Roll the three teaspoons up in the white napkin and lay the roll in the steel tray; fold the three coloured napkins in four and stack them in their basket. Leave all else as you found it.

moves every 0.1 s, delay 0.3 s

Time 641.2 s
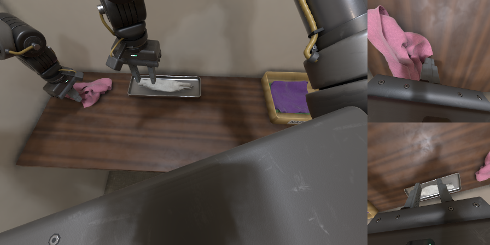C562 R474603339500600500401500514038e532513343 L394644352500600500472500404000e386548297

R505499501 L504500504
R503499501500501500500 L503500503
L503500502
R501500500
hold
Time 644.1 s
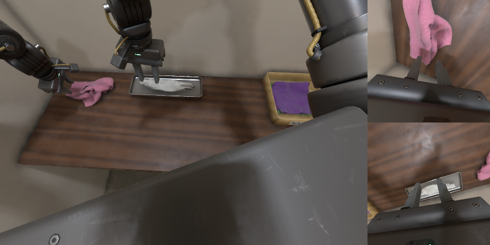C562 R476602340500600500401500516038e534513344 L388634358487594530495530405034e374544286

R501490500e500490500 Le501497501
R500488500e500488500 Le501496502
R500486500e500486500 Le501495502
R500483500e500483500 Le501494502
R500482499e500482501 L500501499e502494502
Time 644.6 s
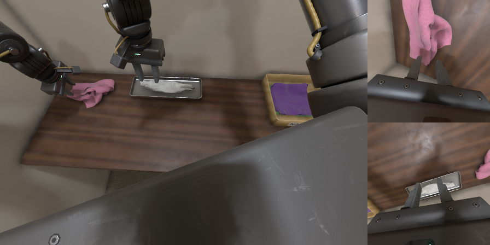C562 R476602340500600500401500516038e534512344 L388637358487594530495530405034e374546287

R500480499e500480501 Le502493502
R501479500e500479500 Le503493503
R501479500e500479500 Le503493503
R500477500e500478500 L501500500e503494502
R500476500e500477500 Le504493502
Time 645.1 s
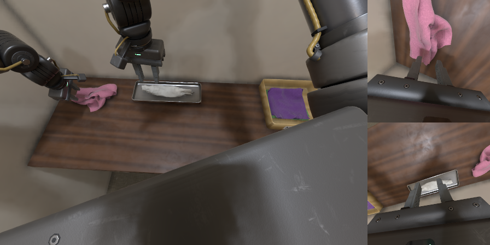C562 R476602340500600500401500516038e534512344 L388647358487594530495530405034e375552288

R500476500e500476500 Le504493502
R500476500e500476500 Le505492502
R500477500e500477500 Le505493502
R500477500e500477500 Le505493502
R500478500e500477500 Le506493502
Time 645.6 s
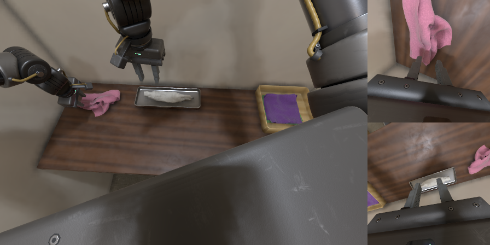C562 R476602340500600500401500516038e534511344 L388659358487594530495530405034e377560290

R500479499e500478500 Le506493502
R501479499e500479500 Le506493502
R501480500e500481500 Le506495501
R500482500e500483500 Le505495501
R500485500e500485500 Le505496501
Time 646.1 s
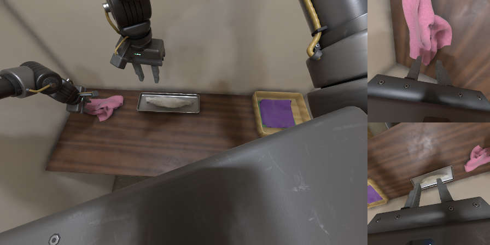C562 R476602340500600500401500516038e534512344 L388670358487594530494530405034e380568291

R500486500e500486500 L500499500e505496501
R500488500e500488500 Le504496500
R500491500e500491500 Le503497500
R500493500e500493500 L500499500
R500495500
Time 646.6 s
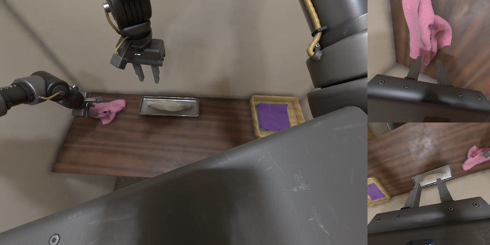C562 R476602340500600500401500516038e534512344 L388679358487594530495530405034e383574291

hold
hold
hold
L499499499502500500493
L499499497505499500500
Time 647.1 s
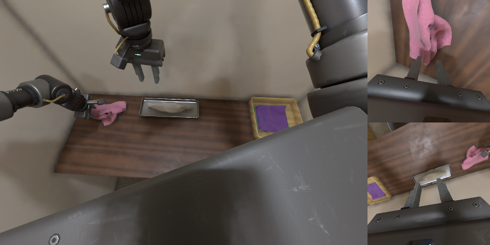C562 R476602340500600500401500516038e534513344 L388681358487594530494530405034e384576291

L498500495509498499500
L497501495511497499500
L496502496512497499500
L496502498513497499500
L495503498513496499500
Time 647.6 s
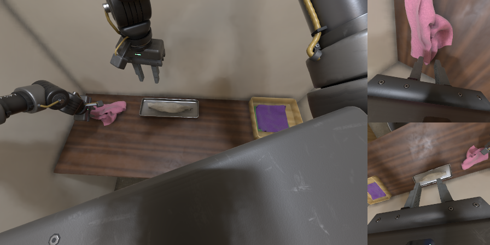C562 R476602340500600500401500516038e534513344 L387681357486591540497540408027e378577286

L495503499513496499500
L495504500512497499500
L494504501512497498500
L494505502513497499500
L494505504513497499500
